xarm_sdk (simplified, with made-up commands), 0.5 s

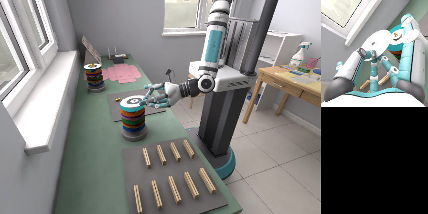R 572 278 254, 90 -31 -30, -25 20 -95, 0, tips 0 -6 145, 89 -29 145, 6 6 147, -6 6 148, -98 -32 141. Base. Camera 720 864 606, -29 -79 -54, -94 33 2
arm.set_servo_cartesian([572.3, 277.8, 253.9, -107.4, 6.0, -110.6])
arm.set_gripper_position(0)
arm.move_thumb(0.0, -6.0, 145.1)
arm.move_index(89.4, -29.3, 144.9)
arm.move_middle(5.9, 5.9, 147.3)
arm.move_ring(-5.8, 5.9, 147.8)
arm.move_little(-98.1, -31.9, 141.3)
base.move(0.0, 0.0, 0.0)

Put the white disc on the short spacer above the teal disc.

arm.set_servo_cartesian([573.0, 266.8, 248.9, -105.0, 0.0, -109.2])
arm.move_thumb(0.0, 2.6, 140.0)
arm.move_index(89.8, -29.3, 144.9)
arm.move_middle(-4.1, -5.1, 137.9)
arm.move_ring(3.7, -4.9, 139.1)
arm.move_little(-99.8, -32.5, 140.0)
base.move(0.0, 0.2, 0.0)
